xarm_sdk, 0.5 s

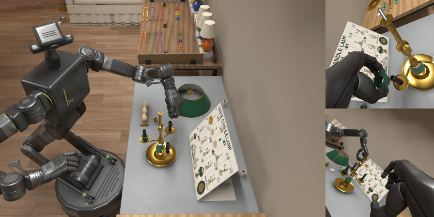R 330 -372 343, 35 54 -77, 42 64 64, 37, tips 15 11 113, 15 83 114, 6 44 74, -10 40 66, -21 39 59. L 565 119 249, -1 1 -100, -73 69 1, 28, tips 15 -25 124, 24 -68 125, 6 -68 125, -10 -43 56, -22 -42 51. Base. Camera 843 -809 1197, -24 69 -69, 94 33 0
right.set_servo_cartesian([329.5, -371.8, 342.7, 140.2, 0.1, 147.0])
right.set_gripper_position(330)
right.move_thumb(15.2, 11.1, 113.3)
right.move_index(15.1, 83.0, 114.2)
right.move_middle(6.3, 43.9, 74.2)
right.move_ring(-9.8, 40.4, 66.2)
right.move_little(-21.4, 39.2, 59.3)
left.set_servo_cartesian([565.1, 119.2, 249.1, 179.2, -0.1, -133.4])
left.set_gripper_position(250)
left.move_thumb(15.0, -24.7, 124.1)
left.move_index(24.2, -67.8, 125.3)
left.move_middle(6.5, -68.1, 125.0)
left.move_ring(-9.7, -43.3, 55.6)
left.move_little(-22.0, -41.6, 51.0)
base.move(0.0, 0.0, 0.0)

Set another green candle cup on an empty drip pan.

right.set_servo_cartesian([329.4, -371.1, 343.0, 140.2, 0.1, 147.0])
right.set_gripper_position(328)
right.move_thumb(15.1, 11.1, 113.3)
right.move_middle(6.3, 43.9, 74.3)
right.move_ring(-9.9, 40.2, 65.8)
right.move_little(-20.8, 38.9, 59.5)
left.set_servo_cartesian([582.0, 104.7, 237.2, 179.9, 0.1, -133.4])
left.set_gripper_position(118)
left.move_thumb(16.8, -39.4, 120.7)
left.move_index(22.9, -59.3, 123.2)
left.move_middle(6.3, -61.3, 122.9)
left.move_ring(-9.8, -43.5, 55.5)
left.move_little(-21.6, -41.6, 51.0)
base.move(0.1, 0.0, 0.0)
